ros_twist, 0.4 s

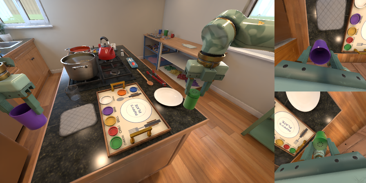R 408 -292 248, -1 0 -100, -35 -94 1, 45. L 409 297 248, -1 0 -100, 1 -100 0, 59. Base. Head -10 39. Camera 140 -15 503, 76 -13 -63, -17 -98 0

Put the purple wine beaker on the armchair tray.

right_twist: {linear: {x: 0.000, y: 0.126, z: -0.032}, angular: {x: 0.00, y: 0.00, z: -0.08}}
right_gripper: {position: 0.036}
left_twist: {linear: {x: 0.000, y: 0.000, z: 0.000}, angular: {x: 0.00, y: 0.00, z: 0.00}}
left_gripper: {position: 0.054}
cmd_vel: {linear: {x: 0.000, y: 0.000}, angular: {z: 0.000}}
head: {pan: 0.00, tilt: 0.00}
